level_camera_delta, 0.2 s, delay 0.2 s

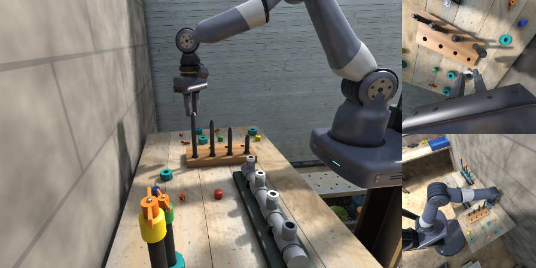R -39 228 731, 0 100 0, -68 0 -74, 22. Base. Camera 401, -1 39 92, 100 4 0

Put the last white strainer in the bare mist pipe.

R527435438500492500495
